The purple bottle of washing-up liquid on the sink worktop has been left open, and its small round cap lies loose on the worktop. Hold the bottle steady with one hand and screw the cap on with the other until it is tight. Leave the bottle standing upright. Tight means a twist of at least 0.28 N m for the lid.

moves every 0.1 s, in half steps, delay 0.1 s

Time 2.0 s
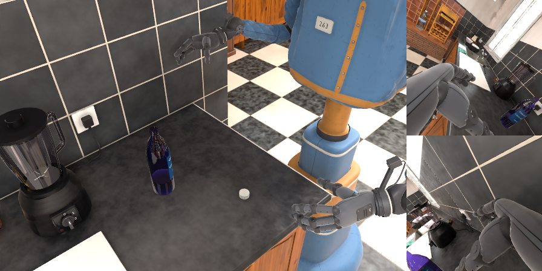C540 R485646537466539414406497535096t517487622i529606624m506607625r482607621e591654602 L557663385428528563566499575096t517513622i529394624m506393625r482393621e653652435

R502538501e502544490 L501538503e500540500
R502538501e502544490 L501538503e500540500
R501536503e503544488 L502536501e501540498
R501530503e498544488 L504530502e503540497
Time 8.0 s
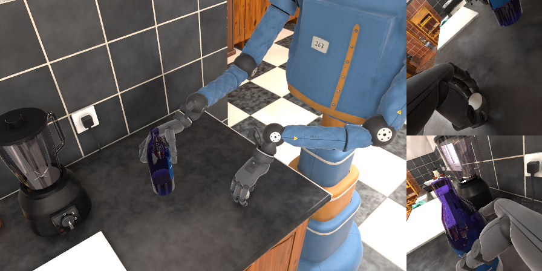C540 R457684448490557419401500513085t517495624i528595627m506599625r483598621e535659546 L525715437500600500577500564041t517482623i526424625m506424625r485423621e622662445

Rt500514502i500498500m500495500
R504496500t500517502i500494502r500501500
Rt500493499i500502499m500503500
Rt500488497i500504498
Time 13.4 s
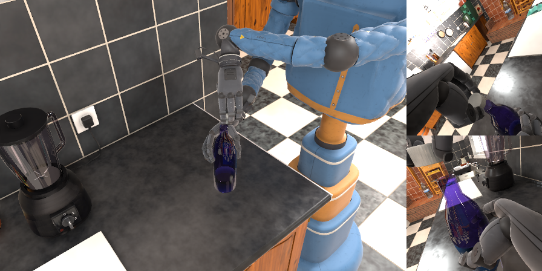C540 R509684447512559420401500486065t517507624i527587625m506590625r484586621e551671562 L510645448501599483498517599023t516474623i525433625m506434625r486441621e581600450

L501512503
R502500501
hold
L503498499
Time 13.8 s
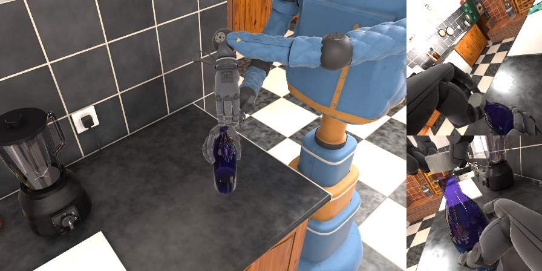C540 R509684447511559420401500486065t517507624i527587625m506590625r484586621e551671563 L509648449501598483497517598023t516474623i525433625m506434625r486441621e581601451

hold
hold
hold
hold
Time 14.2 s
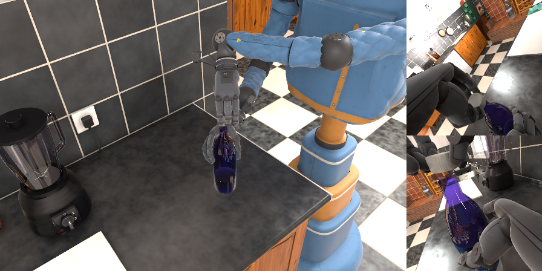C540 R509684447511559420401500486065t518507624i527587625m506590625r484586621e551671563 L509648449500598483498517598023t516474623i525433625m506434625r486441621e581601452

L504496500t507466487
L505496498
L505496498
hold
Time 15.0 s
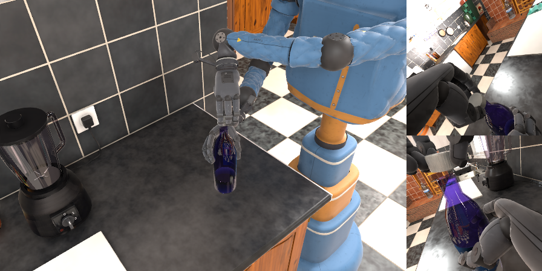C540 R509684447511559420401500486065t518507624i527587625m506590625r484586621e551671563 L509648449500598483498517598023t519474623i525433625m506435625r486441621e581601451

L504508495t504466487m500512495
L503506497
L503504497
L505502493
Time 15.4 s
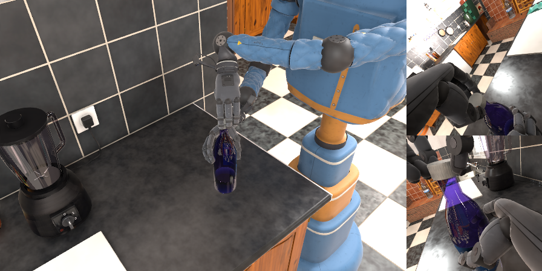C540 R509684447511559420401500486065t518507624i527587625m506590625r484586621e551671563 L509650448500598483498517598023t518474623i525433625m506435625r486441621e581602451

L504500491
L503502493508500501500
L504504495517500501500
L504506495522500500500
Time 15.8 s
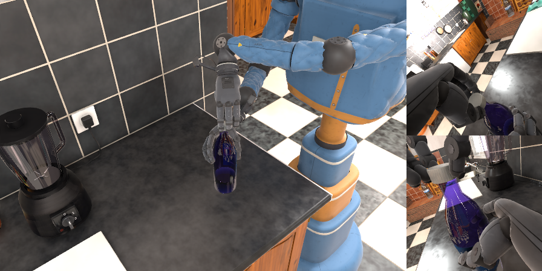C540 R509684447511559420401500486065t518507624i527587625m506590625r484586621e551671562 L509651447500599489498511599023t518474623i525433625m506435625r486441621e582602448

L503508497522500500500t503466487e505498483
L504506500514500502500e503496486
hold
hold
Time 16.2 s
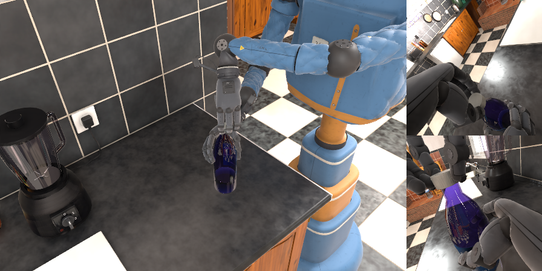C540 R509684447511559420401500486065t518507624i527587625m506590625r484586621e551671563 L509653447500600499497500600023t517474623i525433625m506435625r486441621e583602445

hold
hold
Rt502538493i498477497m500487498 L503498499501514498500
L503498499501532498500
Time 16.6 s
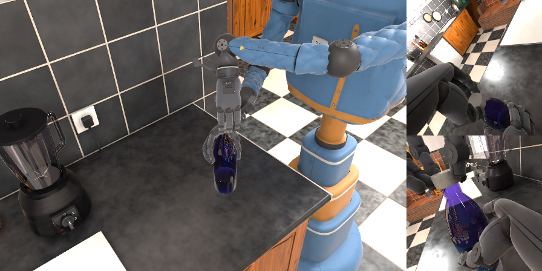C540 R509684447511559420401500486065t518507624i527587625m506590625r484586621e551671563 L509653447500600500502500600023t517474623i525433625m506435625r486441621e583602444

L503498499500558500500
L504500500502580501500e541494417
L504500500502590501500
L504498500502592501500
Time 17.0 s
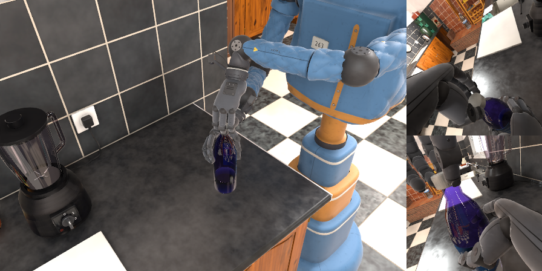C540 R509684447511559420401500486065t518507624i527587624m506590624r484586621e551671563 L509653447500600500546500589023t517474623i525433625m506435625r486441621e588601432

L503500499500592500500e549500434
L502500501500592500500
L504500502503590499500
L504500502503588499500e533504466
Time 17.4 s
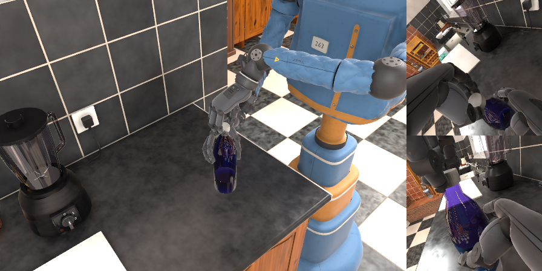C540 R509684447511559420401500486065t517507624i527587624m506590624r484586621e551671563 L509653447500600499593500538023t517474623i525433625m506435625r486441621e599601417

L503500499502580501500e525492476
L503498499500572500500
L503498499500568500500
L502500501503568499500
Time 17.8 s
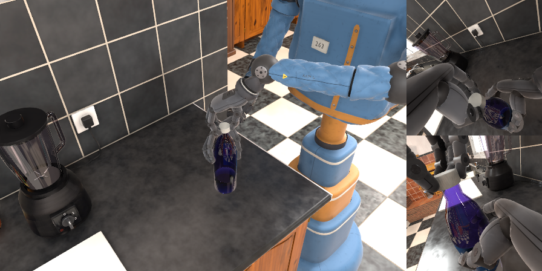C540 R510684447511559420401500486065t517507624i527587624m506590624r484586621e551671563 L510653447500600499598500479023t517474623i525433625m506435625r486441621e605601412

L502498501501568498500
L502498501498570499500
L502500501498572499500
L504500502500572500500
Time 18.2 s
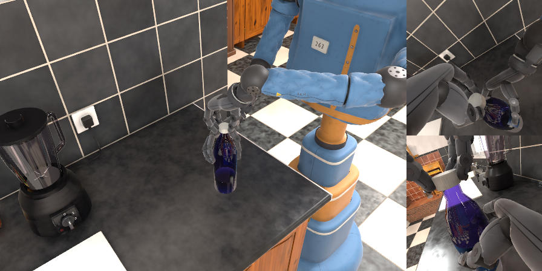C540 R510684447511559420401500486065t517507624i527587624m506590624r484586621e551671563 L509653447500600500574500433023t517474623i525433625m506435625r486441621e602606416

L504500502500560500500
L502498501498542499500
L504498500497522501500
L504498500
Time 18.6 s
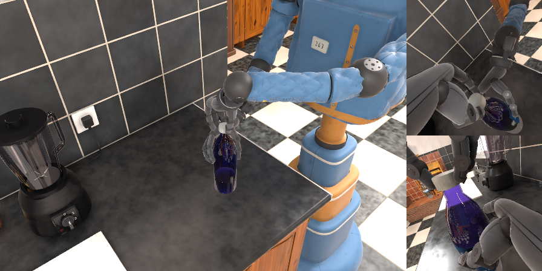C540 R509684447511559420401500486065t517507624i527587624m506590624r484586621e551671563 L509653447500600501543501409023t517474623i525433625m506435625r486441621e592606427

L505498498498500499500
hold
hold
Lt503474491i499517494m500509496
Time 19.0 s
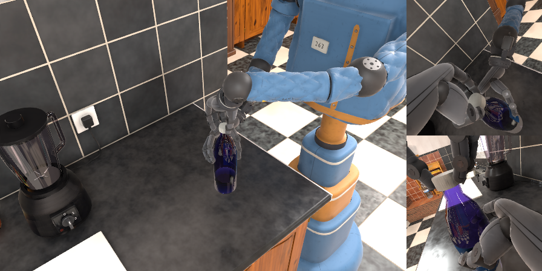C540 R510684447511559420401500486065t517507624i527587624m506590624r484586621e551671563 L509653447500600501542500409023t517474623i525433625m506435625r486441621e592606428

Lt501491498i500506499m500503499
Lt500501500i500499500m500499500
Lt500501500i500499500m500499500r500498500
Lt500501500i500498500m500498500r500497500
L504498502500496500500t500502500i500498500m500498500r500496500
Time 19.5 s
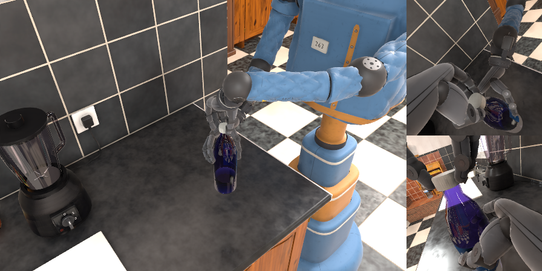C540 R510684447511559420401500486065t517507624i527587624m506590624r484586621e551671563 L509653447500600500542500409028t517476623i525431625m506433625r486440621e592606428

L504498502500486500500t500505500i500495500m500495500r499493500
L504498502500472500500t500506500i501494499m500493500r499488500
L504498502499452502500t500504500i500496500m500495500e538500451
L506498502499434502500t500501500i500499500
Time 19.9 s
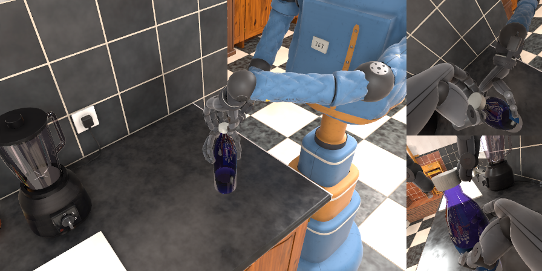C540 R509684447511559420401500486065t517507624i527587624m506590624r484586621e551671563 L509653447500600500556500417038t517481624i526426625m506427625r485430621e595607424

L506496502500428500500
L503496503502430501500r500499500
L501496503502432501500
L501496503502432501500
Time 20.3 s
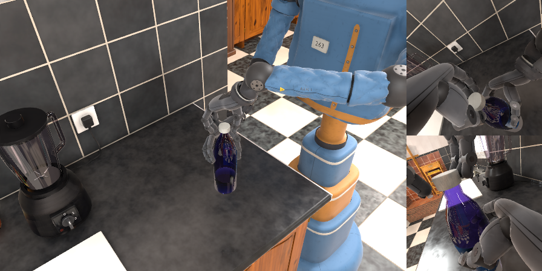C540 R510684447511559420401500486065t517507624i527587624m506590624r484586621e551671563 L510653447500600499590500457039t517481623i526426625m506426625r485426621e604604413

L501496503502430501500
L501496503500428500500
L501498503500424500500
L500498500500416500500
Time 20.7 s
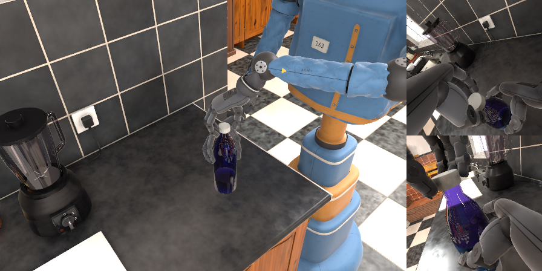C540 R510684447511559420401500486065t517507624i527587624m506590624r484586621e551671563 L510653447500600500599500510039t517481623i526426625m506426625r485426621e604599413

L499498502500410500500
L499498502500402500500
L502498501500398500500
L502496501500398500500e444502583
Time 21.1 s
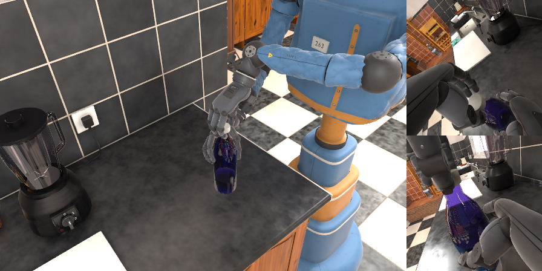C540 R510684447511559420401500486065t517507624i527587624m506590624r484586621e551671563 L509653447500600500569500572039t517481623i526426625m506426625r485426621e596599422

L504498502500406500500
L504498502498430499500
L506498502498458499500
L506498500500482500500
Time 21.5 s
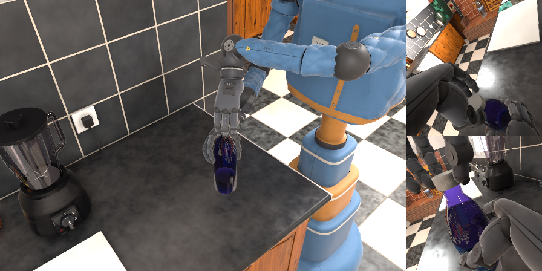C540 R509684447511559420401500486065t517507624i527587624m506590624r484586621e551671563 L509653447500600499515501599039t517481623i526426625m506426625r485426621e585600438

L504500500
hold
hold
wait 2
L502496501
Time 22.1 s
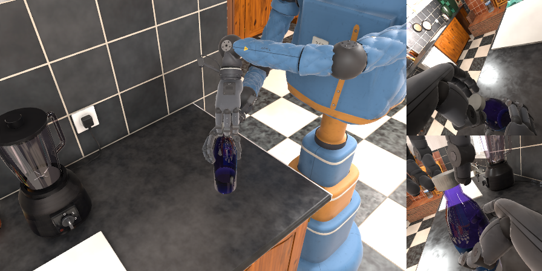C540 R509684447511559420401500486065t517507624i527587624m506590624r484586621e551671563 L509653447500600500511500599039t517481623i526426625m506426625r485426621e584601440

hold
L502498501
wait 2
L504498500t500499500i500502500m500501500r500501500
L507496499t500495500i499506500m500505500r500505500
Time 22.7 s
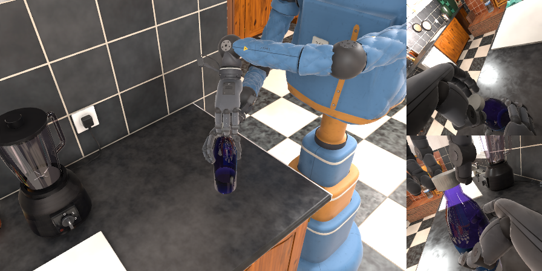C540 R509684447511559420401500486065t517507624i527587624m506590624r484586621e551671563 L509653447500600500511500599038t517481623i526426625m506426625r485426621e584601441

hold
Lt500495500i499506500m500505500r500505500
L504498502t500501500i499507500m500505500r500505500
L504498502500504500500i499507500m500505500r500505500
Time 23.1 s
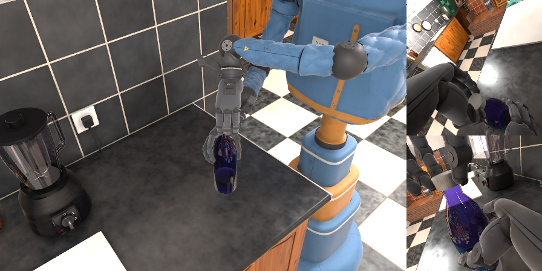C540 R510684447511559420401500486065t517507624i527587624m506590624r484586621e551671563 L509653447500600500511500599029t517477624i525432625m506431625r485431621e585601440

L504498502500514500500i500501499m500505500r500505500
L504498502500528500500m500505500r500505500
L504498502500552500500t500493499i499508498m500502499r501507500e525490450
L502498501500572500500t501480495i499516496m500505497
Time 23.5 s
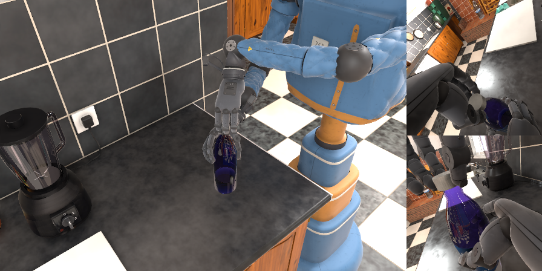C540 R509684447511559420401500486065t517507624i527587624m506590624r484586621e551671563 L509653447500600499527501596028t517479624i525433625m506436625r486438621e586601437

L504498500500580500500t502473493i498519495m500506497
L504498502503582499500
L504498502503582499500t504474492i498520493m500507497r500501500e545498443
L504498502500582500500t505471490i498523492m500508497
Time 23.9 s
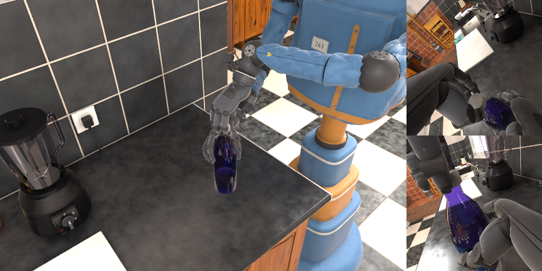C540 R509684447511559420401500486065t517507624i527586624m506590624r484586621e551671563 L509653447500600500578500563024t515475623i525434625m506436624r486442621e595600422

L506498502500582500500t505468488i498525491m500510496
L506498502501582498500t506467487i498526490
Ri499478498r500495499 L504498502500578500500e522496479
L504498502502572501500
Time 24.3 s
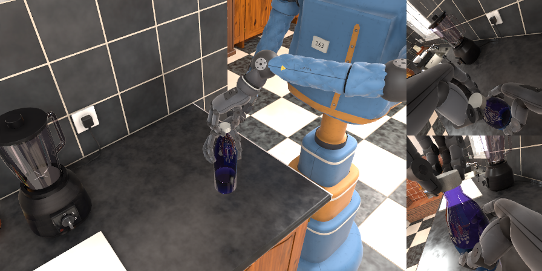C540 R510684447511559420401500486065t517506624i527586624m506590624r484586621e552671563 L510653447500600499600500505023t516475623i525434626m506436624r487443621e603600413

L504498502503560499500
L504498502501548498500
Ri499478498r500494500 L504498502501544498500
L503498503501542498500
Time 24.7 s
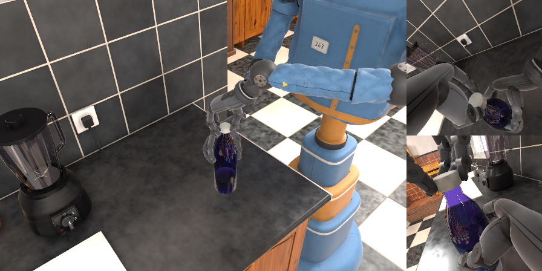C540 R510684447511559420401500486065t517506624i527586624m506590624r484586621e552671563 L510653447499600500593501463023t518475623i525433626m506437624r487443621e605601412

L505498504499540497500
L506498502499542497500
L506498502501542498500
L506500502501542498500t499468487i498528489m500508497
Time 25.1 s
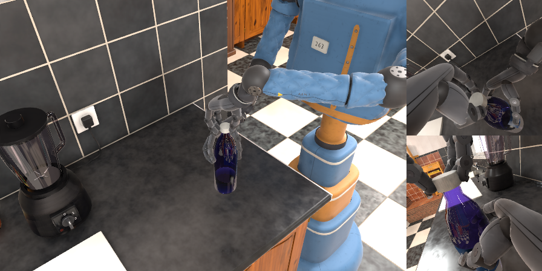C540 R510684447511559420401499486065t517506624i527586624m506589624r484585621e552671563 L510653446499600500577501436023t521475623i525433626m506438624r487443621e603605415

L507500505499532497500
L507498505499516497500
Lt496468488m500507497
hold
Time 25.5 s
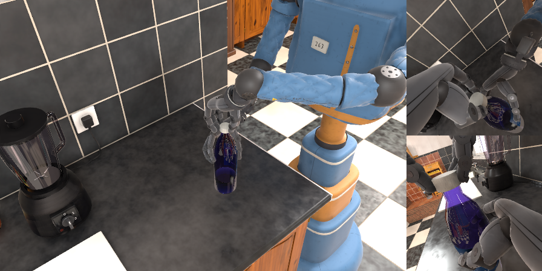C540 R510684447510559420401499487065t517506624i527586624m506589624r484585621e552671563 L509653447498600500565501424022t522475623i525433626m506438624r487443621e599607418

hold
L507498503499508497500
L507500503499516497500t495468487
L507500503500516496500
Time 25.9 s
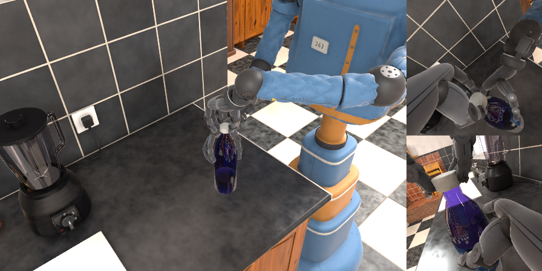C540 R510684447510559420401499487065t517506624i527586624m506589624r484585621e552671562 L509653447498600500563501422022t522475623i525433626m506438624r487443621e599607419

hold
hold
L504498502500500500500t494468487
Ri499479498r500495500
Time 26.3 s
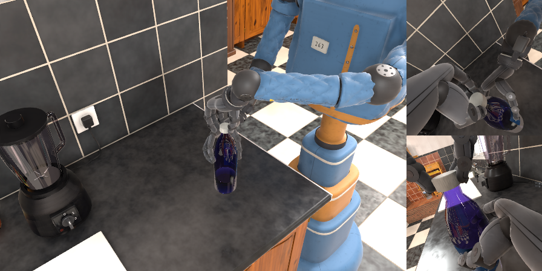C540 R510684447510559420401499487065t518506624i527586624m506589624r484585621e552671562 L509653447499600500559501420023t521475623i525433626m506437624r487443621e597607420

hold
hold
hold
L504498502500500500500
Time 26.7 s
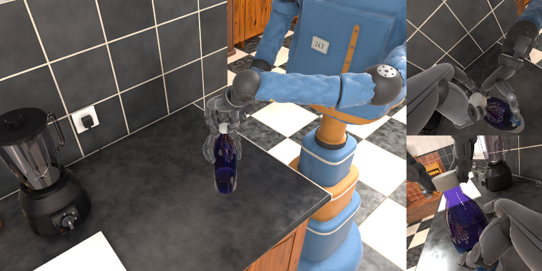C540 R509684447510560420401499487065t518506624i527586624m506589624r484585621e552671562 L509653447498600500560501420023t519475623i525433626m506437624r487443621e598607420

hold
Rt500539493i499479498m500488499r500495500
Ri499479498r500495500 Lt495468488
Ri499479498r500495500 Lt497479493i499518494m500505498
Ri499479498r500495500 L508496501499508497500t499495499i500505499m500501500
